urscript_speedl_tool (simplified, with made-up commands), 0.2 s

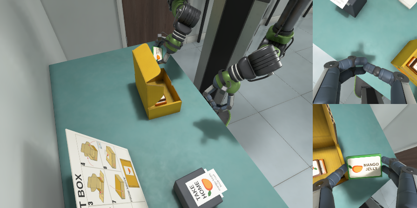R 19 563 768, -56 75 35, -2 -44 90, 75, tips 0 -48 146, 12 45 147, -12 45 147. L 233 559 426, -19 94 -28, -82 0 57, 0, tips 0 5 128, 12 -4 130, -12 -3 130. Base. Camera 714, 2 78 62, 100 -2 0

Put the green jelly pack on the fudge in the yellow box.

right: speedl(in_tool([-0.024, -0.208, -0.064, 0.81, -0.08, -0.06]), a=5)
right: rq_move(133)
right: set_thumb([0.000, 0.000, 0.000])
right: set_index([0.000, 0.000, 0.000])
right: set_middle([0.000, 0.000, 0.000])
left: speedl(in_tool([0.000, 0.000, 0.000, 0.00, 0.00, 0.00]), a=5)
left: rq_move(255)
left: set_thumb([0.000, 0.000, 0.000])
left: set_index([0.000, 0.000, 0.000])
left: set_middle([0.000, 0.000, 0.000])
set_base([0.000, 0.000, 0.00])
